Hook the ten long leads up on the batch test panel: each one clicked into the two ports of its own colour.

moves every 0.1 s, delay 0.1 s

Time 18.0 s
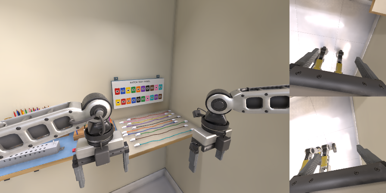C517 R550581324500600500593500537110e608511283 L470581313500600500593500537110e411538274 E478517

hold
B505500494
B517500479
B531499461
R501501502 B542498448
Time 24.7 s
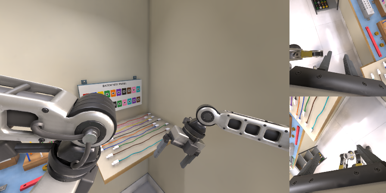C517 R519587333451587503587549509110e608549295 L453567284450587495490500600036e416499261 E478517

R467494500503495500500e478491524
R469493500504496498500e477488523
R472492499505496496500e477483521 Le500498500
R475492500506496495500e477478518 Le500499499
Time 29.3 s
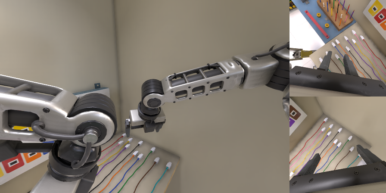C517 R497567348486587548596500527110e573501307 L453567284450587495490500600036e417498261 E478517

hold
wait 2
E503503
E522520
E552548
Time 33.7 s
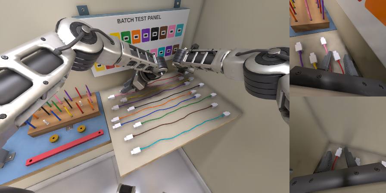C546 R562592395544564563581500442037e563532297 L472596356424564511514499599036e463525313 E509546

R495505501 L500503500
R496504501
hold
R499501500
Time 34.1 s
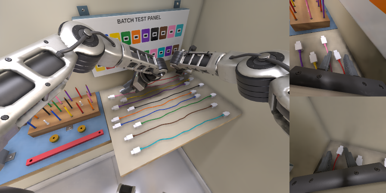C546 R560593395545564562581501441037e561535297 L472597356424564510513500599036e463527313 E509546

L500501500500500500464
hold
hold
hold
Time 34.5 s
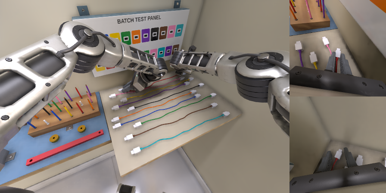C546 R560594395545564562581500441037e560535297 L472597356424564510513500599014e464527313 E509546

hold
hold
R499506501500502500500
R499511501500503500500
R498511500
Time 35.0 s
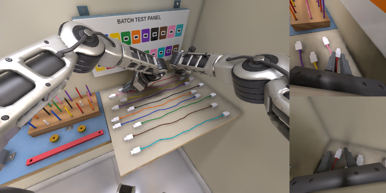C546 R560595395546564561580500440037e559536297 L472597356424564510513500599014e464527313 E509546

R500506500
hold
R500501500
R500501500500500500463
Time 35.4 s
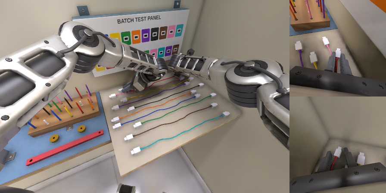C546 R560597395547564561579500439037e557539297 L472597356424564510513500599014e464527313 E509546

hold
hold
hold
hold
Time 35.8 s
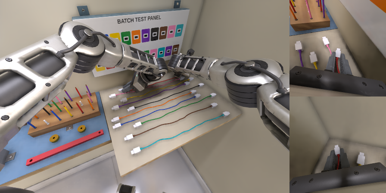C546 R560597395547564561579500439015e557539297 L472597356424564510513500599014e464527313 E509546

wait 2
R502496497499500500500 L501495497
R504489493 L503488493
R507479487500499500500 L506479487500501499500
R507474481500498500500 L509473482500502499500
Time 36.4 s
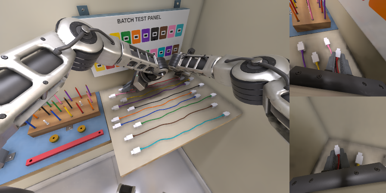C546 R561595393547564561579500439015e560536297 L473595355424564510514500599014e463524313 E509546

R503473476500496501500 L509471480500503498500
R497476475499494501500 L507472481499505497500e491469495
R489478475499492501500 L504472483499507497500
R483480474498491501500e519474489 L504474484499509497500
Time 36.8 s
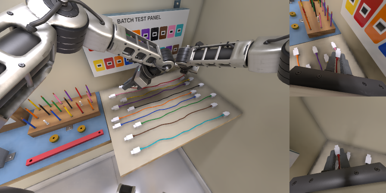C546 R561585384542565563583501444015e575522294 L476583347427567514519499598014e459512312 E509546

R477482474498490501500e514474489 L502476485499510496500
R473484474498489501500 L500477485499510496500
R468486474498489501500 L497478487499511496500
R464486475498488501500 L494479488498512496500
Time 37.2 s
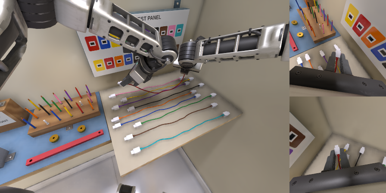C546 R552577373531567567590501457015e582512290 L477572340434571524533499594014e452501309 E509546

R460487476499487501500 L491480489498512497500
R458488477499487500500e493487498 L489481489499512498500
R455489478499487500500e488487500 L487482489499512498500
R453488479499487500500e485490502 L485483490498512498500
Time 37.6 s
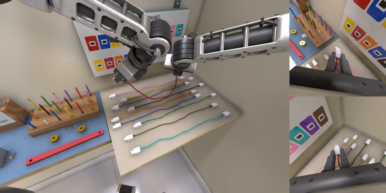C546 R535571363518568571597501475015e581506288 L474563335442574534550499587014e441492305 E509546

R452489481500487500500e483492503 L482484491498512498500
R451490482500487500500e481492503 L480485492498512499500
R450490484501486500500e479495504 L479485492498512499500
R451491486501486500500e478494503 L478485492499511499500
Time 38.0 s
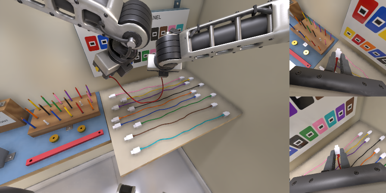C546 R514566354504569573600501494015e574502289 L466556331452577542565499576014e426487299 E509546

R453491488501487500500 L477486492499510500500
R454492489502487500500 L476486493499510500500
R455493491502487501500 L476487494499510500500
R457493493502488501500 L477487493498509500500
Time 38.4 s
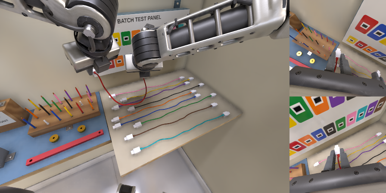C546 R494562349490567573599500514015e565501290 L457550328460578548576500565014e410487291 E509546

R461494495502489500500e479500502 L478488494498508500500
R465495497502490501500e481500501 L479488494499507499500
R470495499502491501500e485502501 L480490495499507499500
R474496500502492501500e488503501 L483491496498506500500
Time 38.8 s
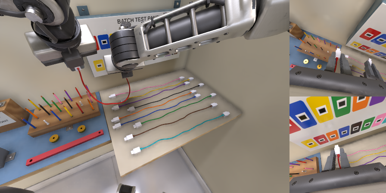C546 R477560347477565572595500530015e556501292 L447545325467579551584500554014e395492282 E509546

R480497502501493501500 L487492497498504500500
R486498503501495500500 L490494497499503500500
R493499501500497500500 L494497498
R497500500
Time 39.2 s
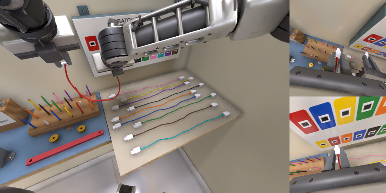C546 R468558347469563571592500539015e552503292 L441541324471581551588501548014e387497275 E509546

hold
hold
hold
R499500504
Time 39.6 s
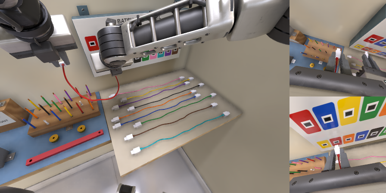C546 R467558347469564570592501540015e551503292 L440541324471581552588501548014e387497275 E509546

R497500509
R496501510
R496501508
R496500509
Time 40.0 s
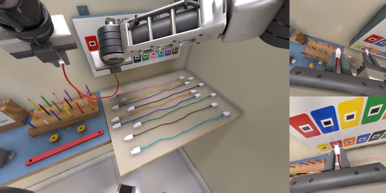C546 R466559351469564570592500540015e550504293 L440541324471581552588501548014e387497275 E509546

R494500512
R493500515
R492500517
R494500514
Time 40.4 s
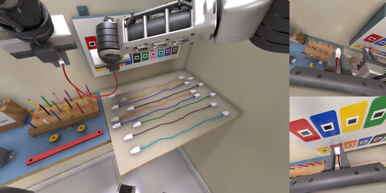C546 R464559353470565570592500540015e547506294 L440541324471581552588501548014e387497276 E509546

R494500514
hold
R495500513
R497500507
R500500500e504496499
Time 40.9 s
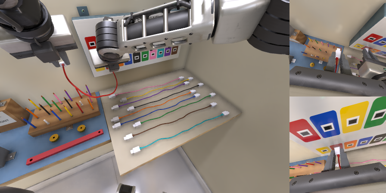C546 R464559354470566569592500540015e547506294 L440541324471580552588501548014e386497276 E509546

R500500499e502496499
R500500499
hold
hold
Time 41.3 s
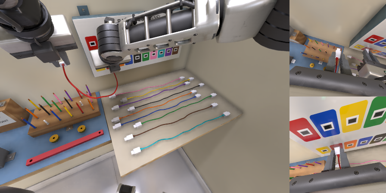C546 R465559353469564570592500540015e548505293 L440541324471581552588501548014e387497275 E509546

hold
hold
R500499499500499500511
hold
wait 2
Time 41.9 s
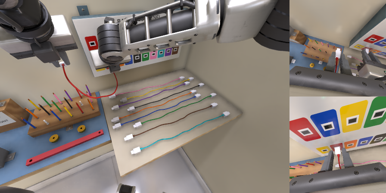C546 R465559352468564570591500541026e549505293 L440541324471581552588501548014e387497275 E509546

R501496498 L501495502500501499500
R503489493 L504487504499503498500
R506479486 L508479506499505497500
R509471481 L511474508499506497500
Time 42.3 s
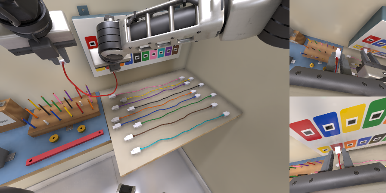C546 R465557351468564570591501541026e550503292 L441539325473581551589500546014e387497275 E509546

R511466478e514475488 L513473510500506498500e508488500
R512464477 L515476513501505498500e511486502
R515465478 L517482516503504500500
R521468481500499500500 L519490519506503502500
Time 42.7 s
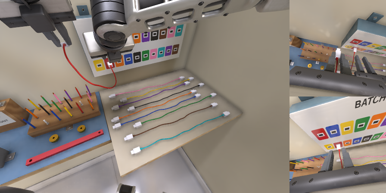C546 R469543342468564570591500541026e556493288 L447528329481583553592497538014e390492275 E509546

R528473486499498500500 L520503521509501505500
R535478491497496500500 L521517523512497508500
R538484497496495500500 L518524521513496508500
R537490503496496499500e536502489 L512523517511498506500
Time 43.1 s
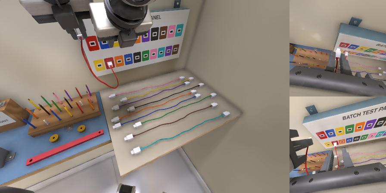C546 R481531335466565568590501544026e570488283 L455528338475574563593499538014e400487282 E509546

R530495506497498498500 L503517512507500504500
R523499507497500498500 L498512508504501502500
R516501506 L498507505
R507501503499500499500
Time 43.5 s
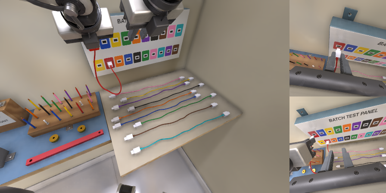C546 R494528337465568564588502547026e582490279 L458536343470564571592500539014e406487287 E509546

hold
R499500500
hold
hold
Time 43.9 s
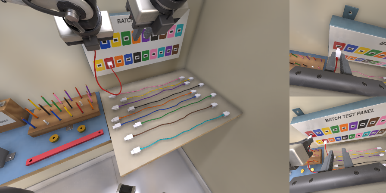C546 R496528338465569563588502547026e583491279 L458537344470564571592500539014e405487288 E509546

L498500504501501500500
L496501508
L495502509
L496501509e499500499
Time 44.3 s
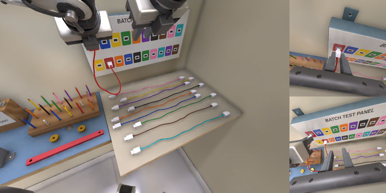C546 R496528338465569563588502547026e583491279 L457537346471563572593500538014e405488288 E509546

L495500511
L494501514
L492501517
L492501518
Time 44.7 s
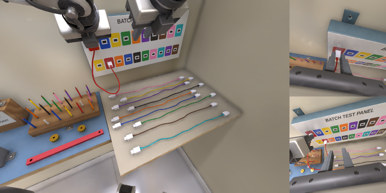C546 R496528338465569563588502547026e583491279 L455537349471565571593500538015e404488288 E509546

L491501518
hold
L492501517
L493501515
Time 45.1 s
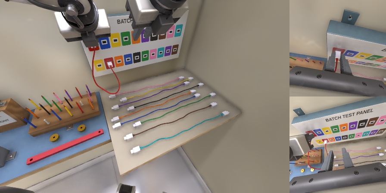C546 R496527338465569563588502547026e583491280 L455537350472566570593500537015e403489288 E509546

L496501509
L498501503
L499501501
hold
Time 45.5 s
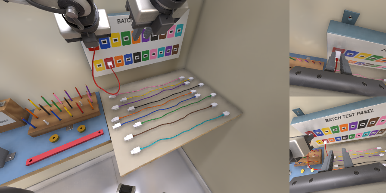C546 R496528338465569563588502547026e583491279 L455537349471564571593500538015e404489288 E509546

hold
L499500502500500500511
hold
hold
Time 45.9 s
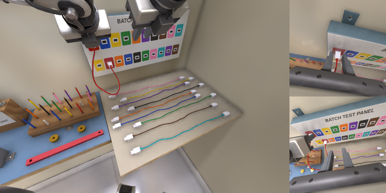C546 R496528338465569563588502547026e583490279 L455537349471564571593500538026e404489288 E509546

hold
R501500500 L501499498
R506502499500502500500 L502495494
R512505498499504500500 L505490489
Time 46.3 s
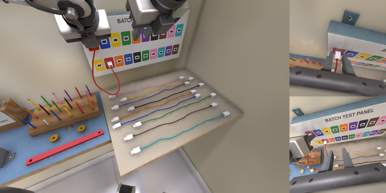C546 R497528338465569563588502547026e583491279 L455537348471564571593500538026e404489287 E509546

R519508497499506499500 L508488481500498500500
R524511496499508499500 L510489473499497500500
R528513495499510499500e514499491 L512491467499495499500
R531515496499511499500e515499490 L513493462499494499500e517481494
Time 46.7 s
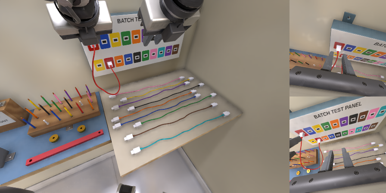C546 R505532336472570565593502538026e587491276 L459532339469564570591500540026e406485286 E509546

R534518496498512499500e516502490 L515497459498492499500e523480495
R536520496498512499500e516505491 L517501458497490499500e528481497
R537522496498513499500e516506492 L519507457497488499500e535482501
R538525497498514499506e515507493 L521513458498487499508e543483503
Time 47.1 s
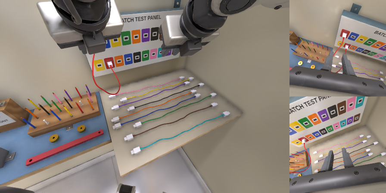C546 R520540334485572568598501521026e594492272 L465531321462567564586499552026e415477284 E509546

R538527498498515499500 L523523460498485499500e553487506
R538529499498515499500 L525531464497483500500e560493509
R538530500497515499500 L523537471498482500500e560501512
R537532501497515499500 L520542479499482500500e556510513
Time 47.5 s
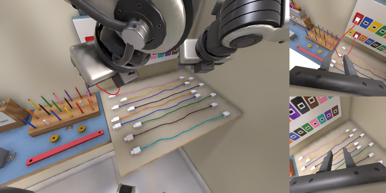C546 R536552333501574567600500499032e600496270 L475542305449568552572501570034e436471286 E509546

R535532504498515500500 L515545486499483500500e550517515
R533532505498515500500 L512546492500484500500e543522516
R531532507498514500500 L509545498500484500500e536525516
R529532510498514500500 L507543503501485500500
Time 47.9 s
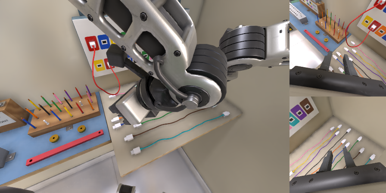C546 R551566335515577562597500477032e604502270 L481561300437568537552501586034e459478292 E509546

R525530513498514500500 L503541508501486500500
R521528515498513500500 L499538513501487500500
R516525519499512500500 L495532519501488500500
R511522523500512501500 L492527524501488499500e494526518
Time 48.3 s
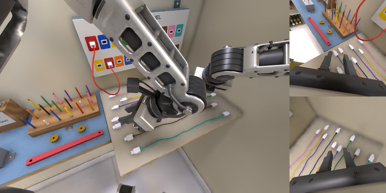C546 R561578341527578556591499458032e604509273 L482578304429567524533500595034e469490298 E509546

R503516528500512501500 L487520530500489499500e482526521
R495512533500511501500 L482514535500490500500
R489508537500512500500e466510526 L479509538500491500500
R488506539500512500500e460509526 L478506540500491500500
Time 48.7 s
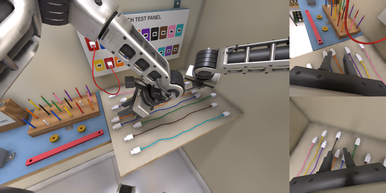C546 R562585353535579550582500443032e597514282 L476586317427567512516500599034e464500306 E509546

R486504540501512500500 L478505542500491500500e479515511
R486505540501512500500 L478505541500491500500e478521512
R486505539500512500500 L479505539500492500500
R488504536500511500500 L481505535501493500500
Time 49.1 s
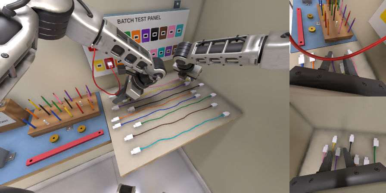C546 R557588371544579543570500428032e578520293 L467588335426567502502500600034e455507311 E509546

R491503528501508500500 L486504526501494500500e491516505
R493502520501506500500 L490502517500496500500e490516505
R497500511 L495501508
R499500504
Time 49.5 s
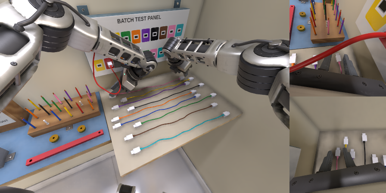C546 R553589381549579537561500421032e559529297 L461590345426567495494501600034e451514313 E509546

hold
hold
R499501500 L499508503
R498503499 L499515505
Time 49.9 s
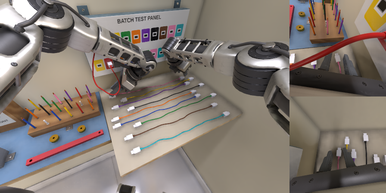C546 R553589382549579538561500421032e557530298 L461590345426567496495500600034e451515314 E509546

R497505500 L498518504
R497505500 L499515501
R498504499 L500510500
R498504499 L501506500
